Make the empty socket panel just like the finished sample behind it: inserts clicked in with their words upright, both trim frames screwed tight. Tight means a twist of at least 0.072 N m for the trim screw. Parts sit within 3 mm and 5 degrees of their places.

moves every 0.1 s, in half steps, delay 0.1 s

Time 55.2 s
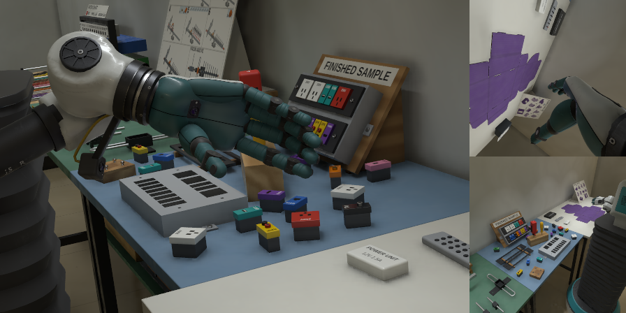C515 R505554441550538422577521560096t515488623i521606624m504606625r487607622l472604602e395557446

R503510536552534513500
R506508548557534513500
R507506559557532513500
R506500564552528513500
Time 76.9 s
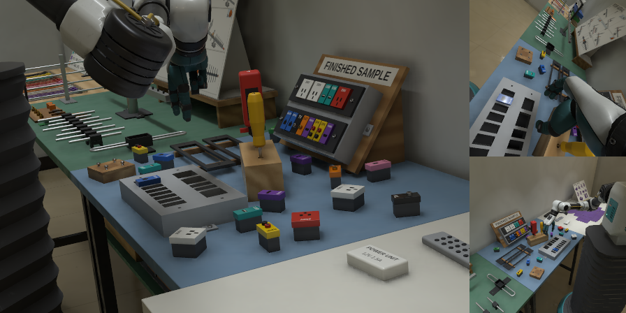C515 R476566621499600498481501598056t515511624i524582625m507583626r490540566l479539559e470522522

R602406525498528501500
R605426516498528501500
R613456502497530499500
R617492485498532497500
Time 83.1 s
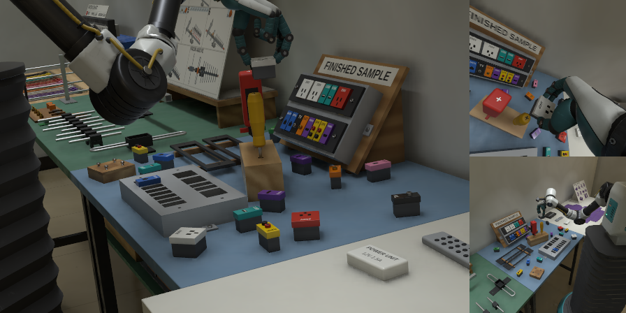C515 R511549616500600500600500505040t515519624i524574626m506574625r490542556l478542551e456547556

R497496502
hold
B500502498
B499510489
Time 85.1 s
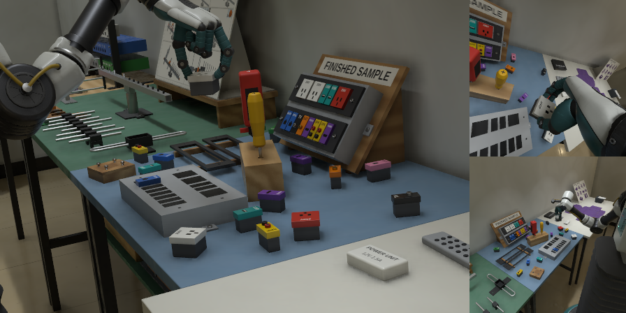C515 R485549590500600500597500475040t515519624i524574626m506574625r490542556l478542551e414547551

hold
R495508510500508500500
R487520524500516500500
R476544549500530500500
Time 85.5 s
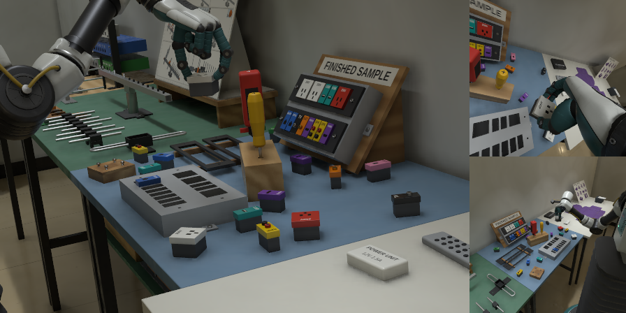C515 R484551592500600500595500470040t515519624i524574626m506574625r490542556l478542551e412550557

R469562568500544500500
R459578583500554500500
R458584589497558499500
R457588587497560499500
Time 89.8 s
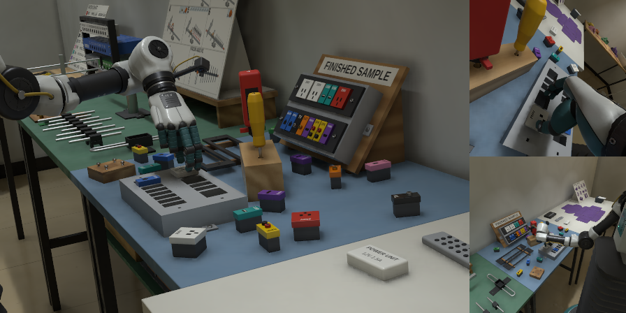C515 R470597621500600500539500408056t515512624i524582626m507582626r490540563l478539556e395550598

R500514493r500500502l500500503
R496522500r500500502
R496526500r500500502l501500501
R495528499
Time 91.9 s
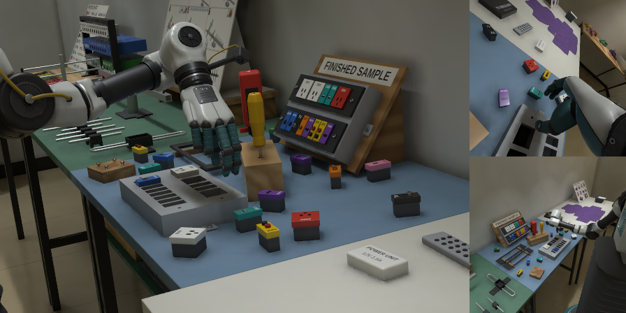C515 R492588573500600500536500407056t516511625i524582626m507582626r490540566l479539559e412550558

R557502370500502500500
R549520384
R536546413499502498500
R521558450499502498500
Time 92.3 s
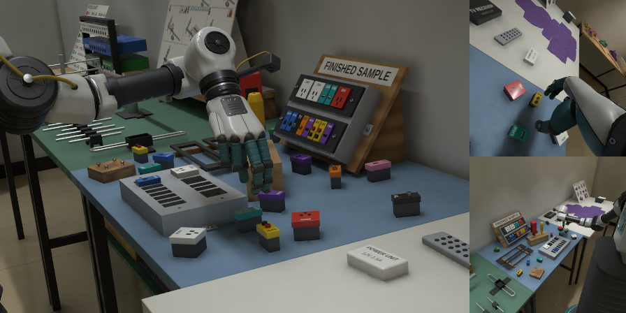C515 R503591548499600500535501406056t516511625i524583626m507582626r490540566l479539559e418543545

R508552479
R501532497
hold
hold
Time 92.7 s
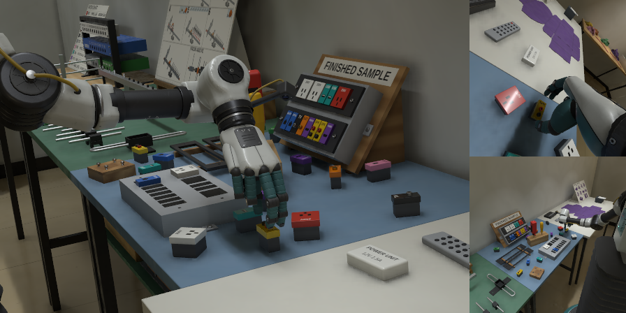C515 R506600543499600500534500406056t516511625i524583626m507582626r490540566l479539559e418543547

R497496502
hold
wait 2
R498504501
R498514501
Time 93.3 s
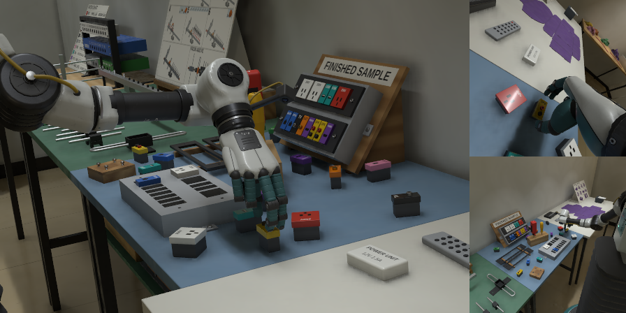C515 R506601543500600500534500406056t516511625i524583626m507582626r490540566l479539559e418544548

R498518501
R498516501
R498508501
hold
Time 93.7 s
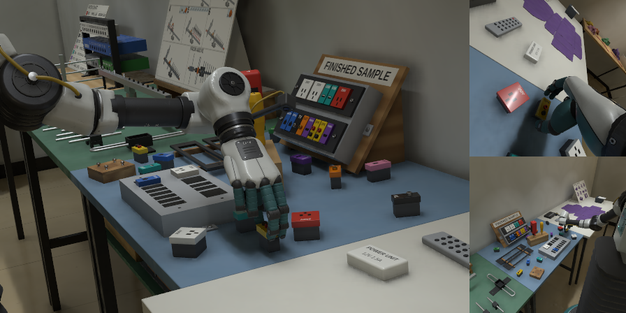C515 R506605543500600500534500406056t516511625i524583626m507582626r490540566l479539559e418544549

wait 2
Rt499511500i500488500m500488500
hold
Ri500494500m500494500
R498496501t501503499i499499499m500499499
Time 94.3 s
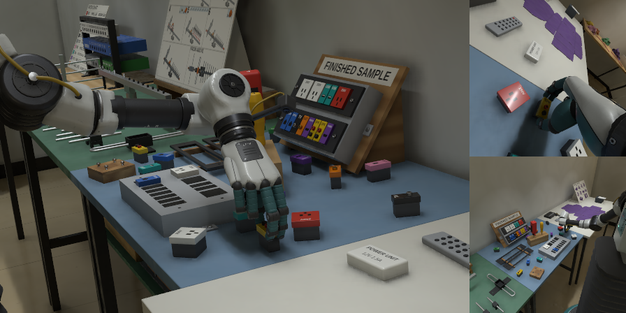C515 R506605543500600500534500406042t515517625i524574626m507574626r490540566l479539559e418544550

Rt501510498i499496499m499496498r500500498l500500499
Rt502516496i499492498m499492497r500500497l500500497
R498488501t501518496i499491498m500491497r500500497
R498470501i499490498r500500497l501500497
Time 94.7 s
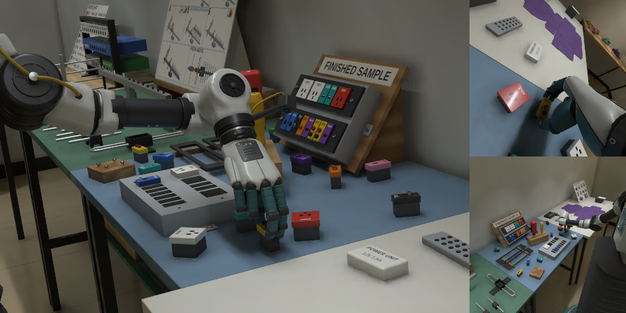C515 R506605543500600500534500406040t515519624i524574625m506574625r490540563l479539557e418544550

R493444504500496500500m500491498r500500497
R484418512500486500500r500500497l501501498
R472418527500472500500r500500497l500500498
R454440544500452500500
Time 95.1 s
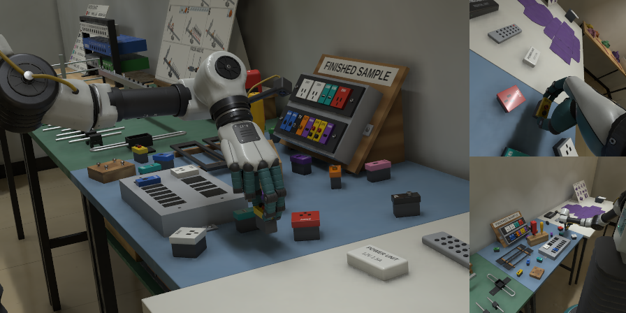C515 R504593545500600500540500408040t515519624i524574625m507574625r490540560l479540555e416543540

R442468559500438500500r500501498l500500498
R434484565501432502500
R431494572501428502500
R431498572501426502500r499501499l500501499
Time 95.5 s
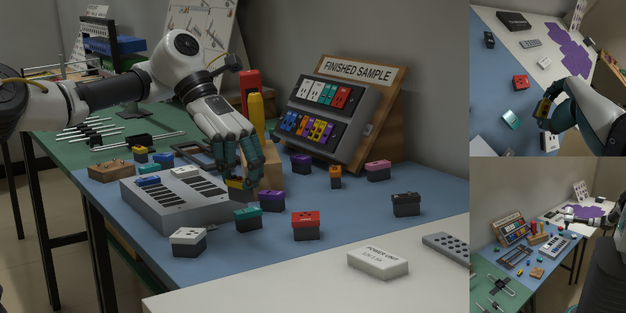C515 R493587556500600499574499433040t515519624i524574625m507574625r490541558l479540552e405544527

R433498571501426502500
R433498571501426502500
R433498571502426499500r500501499l500501499
R431500572502426499500
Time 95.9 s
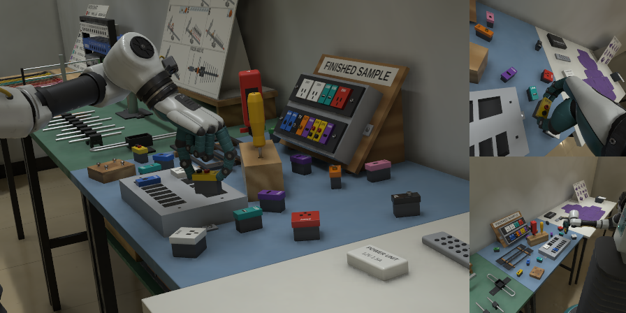C515 R479587570500600499597500478040t515519624i524574625m507574625r490541557l478541552e396544518

R435504570501428502500
R436512569501430502500
R448522557501442502500
R464530541503460501500
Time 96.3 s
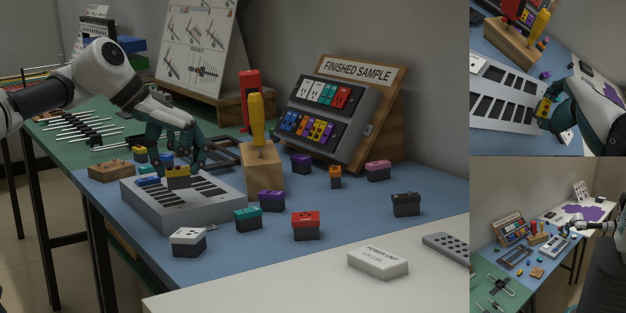C515 R468589582500600499598500521040t515519624i524574625m507574625r490542556l478542551e390545517

R479526524502478499500
hold
R499502505500498500500
hold
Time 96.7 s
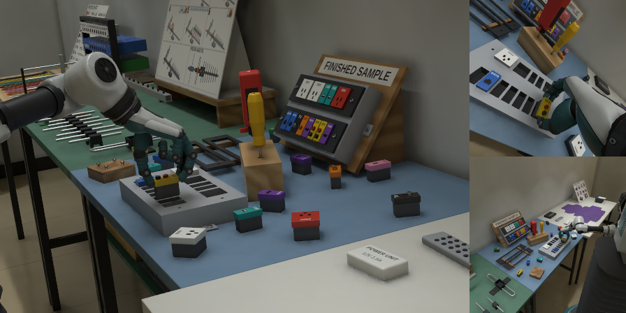C515 R463593587501600500592499539040t515519624i524574625m507574625r490542556l478542551e385549519

hold
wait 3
R500498504t500518497r500501499
hold
hold
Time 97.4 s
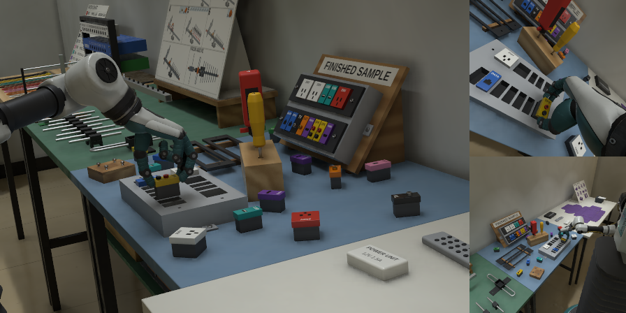C515 R463594588500600500592500539040t514519624i524574625m507574625r490543556l478542551e385549520

hold
R499502503500498500500
R501508502498498501500
R501510502
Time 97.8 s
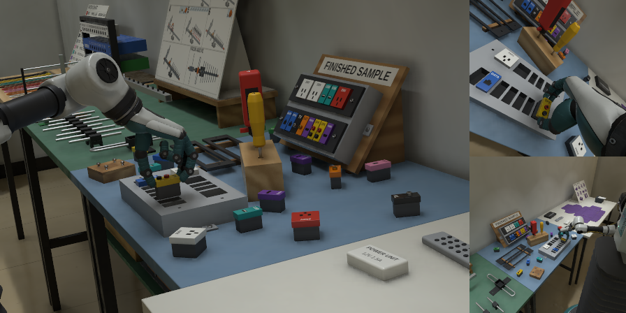C515 R463594588500600500592500540040t514519624i524573625m507574625r490543556l478542551e385549520

R499512503
R499524503
R499534503
R498526501
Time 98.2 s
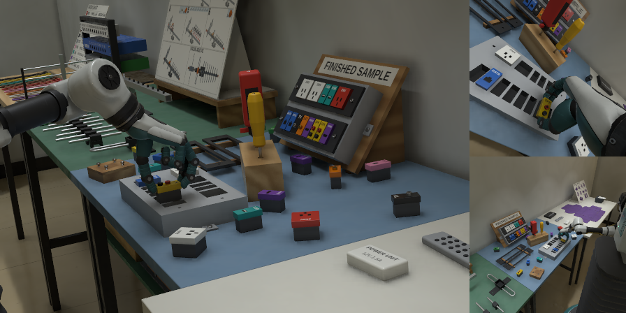C515 R463599588500600499592501540040t514519624i524573625m507574625r490543556l478542551e383551523

hold
hold
hold
R499498503t501509499i500496500m500495499
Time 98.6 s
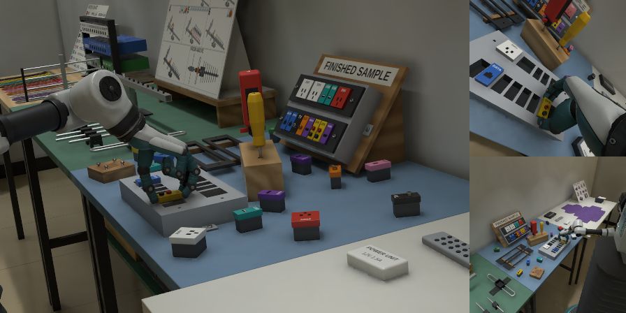C515 R463601588500600499592500540040t514519624i524574625m507574625r490543556l478542551e382552523

R499500503t500499500i500499500m500499500
R499496503t500498500i500502500m500502500
R498492501t500496500i500504500m500504500
R498476501t500493500i500508500m500508500r500499502l500499501
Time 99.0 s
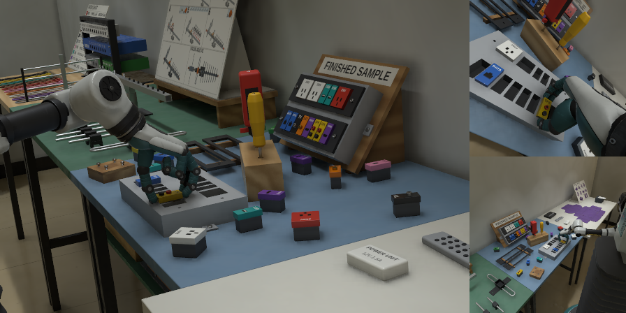C515 R463601588500600499592500540045t514516625i524576625m507576625r490543556l478542551e382552523

R496462500t501495500i500506500r500498506l501497503
R484468496m500504500r500499504l501498505
R467486487t501500500r500498504
R457498484r500499505l500500502
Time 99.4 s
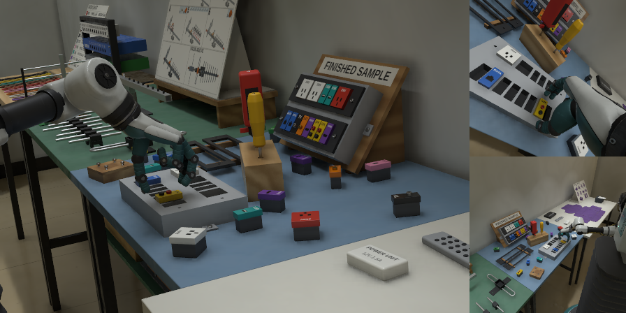C515 R460596586500600499592500540056t515511625i524582625m507582625r490541561l479539555e382549518

R457502484503500501500l500501503
R472510492
R489516497r500500502l500500502
R499524503l500500501
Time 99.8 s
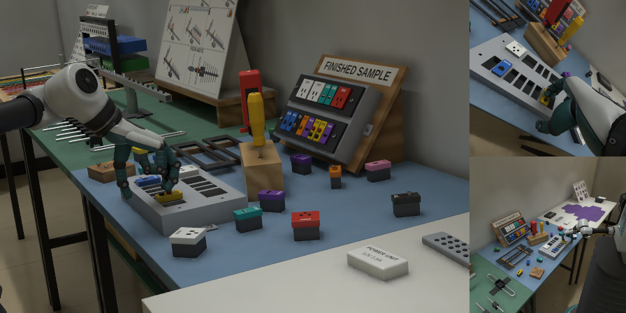C515 R454597584500600501592500540056t515511625i524582625m507582625r490540565l478540558e379546514

R500526504
R498524501498500501500l501500501
hold
Ri500503501
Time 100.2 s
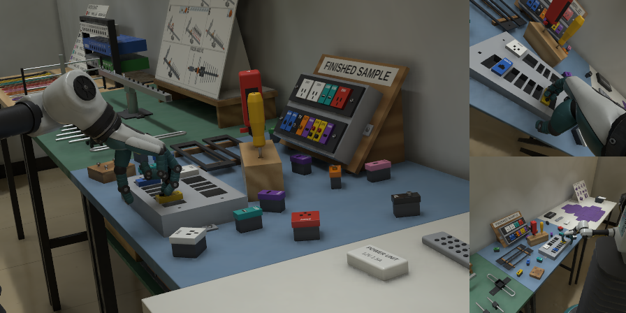C515 R455599584503600501592497540053t515511625i524580625m505580624r490540566l479539559e376548516

hold
Ri500504501m502504502
R497506499t500511500i500496501m501497502
R497480499m501496501
R508458502497496507500t500504500i500495500
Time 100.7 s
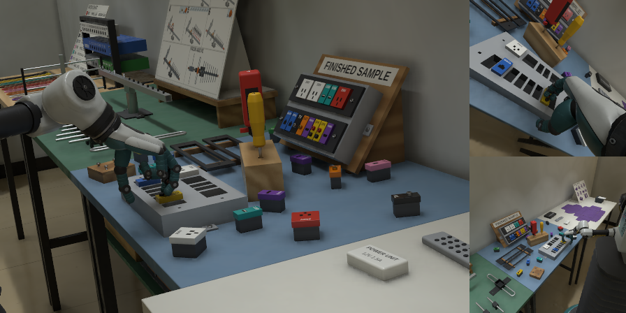C515 R455598584501600501592499540043t515519625i524577626m506578626r490540566l479539559e377547514

R527442507498490504500t500504500i500494500m500494500
R559450509498478501500t500504499i500497499m500498499
R598462511498464501500t501517496i499492498m500493498r500501498l500500498
R624476512498456501500t500505499i500496499m500497499r500500499l500499500
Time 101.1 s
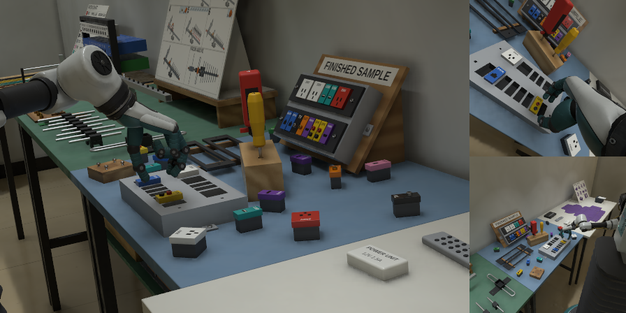C515 R466589585500600500585500553030t515526624i523571625m506572625r490540566l479540559e396536509

R634484513500456500500t501511497i500493499m500493498r500501498l500500498
R628494514502458499500t499492502i501503501m500501501r500500501l500500501
R620500514502460499500
R612504512502460499500
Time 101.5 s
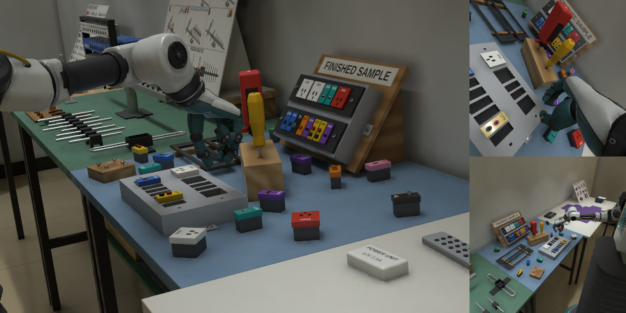C515 R492588587499600499566501575028t515526624i524570625m506570625r490540566l479539559e412535521

R596520512502466499500
R572546510501474497500
R545562508499480498500
R519556505
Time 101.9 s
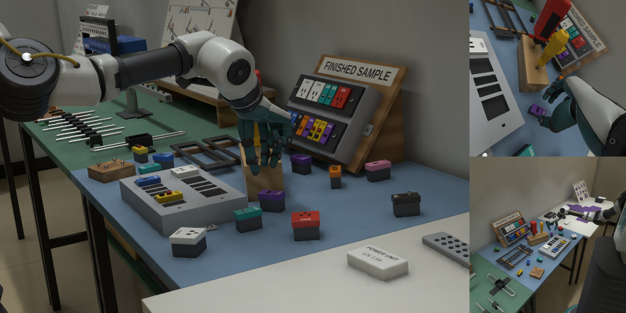C515 R508596588499600500550500587032t514523624i524571625m506571625r490540566l479539559e423538542

R502538503
R496518500
hold
hold
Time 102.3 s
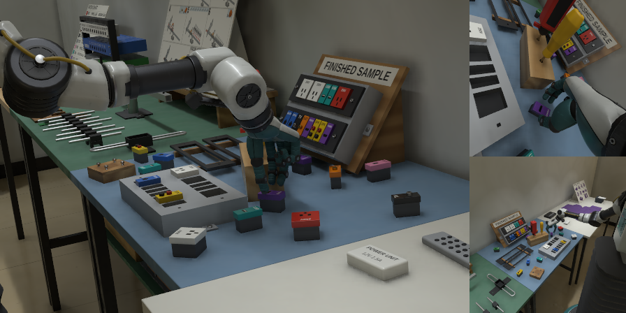C515 R509601589500600500548500588032t514523624i524571625m506571625r490540566l479539559e423538546

hold
hold
R496496498
R496494498
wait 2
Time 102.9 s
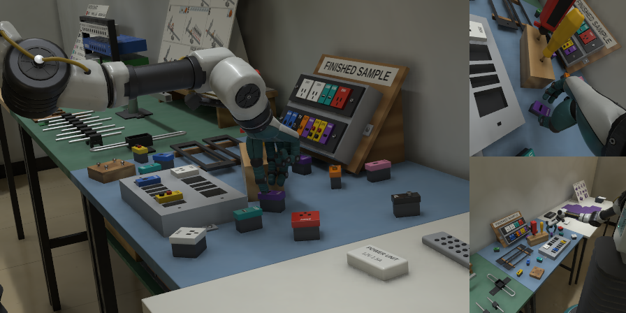C515 R509601588500600500548500587032t514523624i524571625m506571625r490540566l479539559e423538546

hold
R496504500
R497514502
R497518502
R498516501
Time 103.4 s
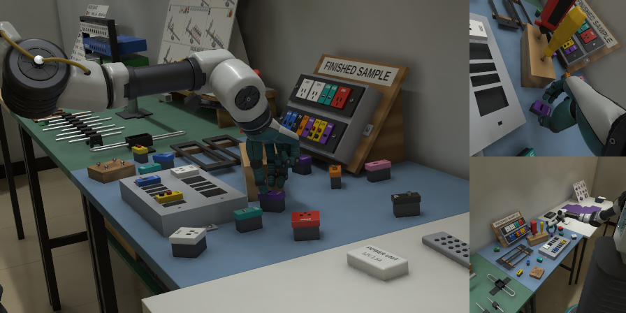C515 R509603588500600500548500587032t514523624i524571625m506571625r490540566l479539559e423539547

hold
R498500501
hold
hold
Rt501506500i500494500m500495500
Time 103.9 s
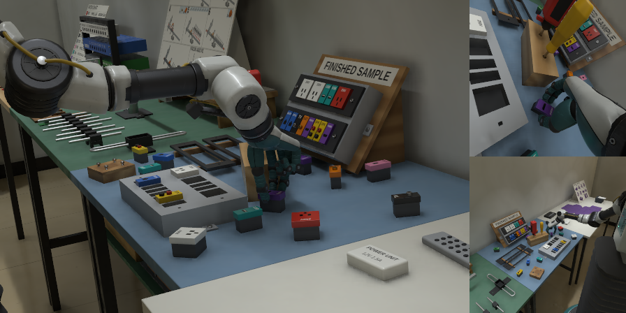C515 R509605588500600500548500587032t514523624i524571625m506571625r490540566l479539559e423539548

Ri500488500m500489500
Rt500506500
Rt500505500i499494500m500495500
Rt500505498i499499499m500500499
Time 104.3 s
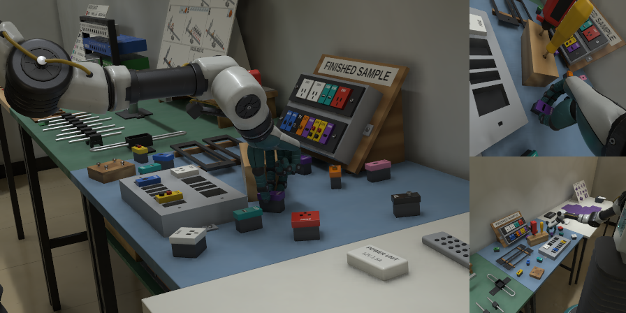C515 R509605589500600500548500587020t515527625i524561626m506562626r490540566l479539559e423539548

Rt501512496i499497498m500498498r500500498l500500498
Rt502518495i499493498m500494497r500500497
Rt502517495i499492497m499492497l501500497
R496492500i498490497m499491497r500500497
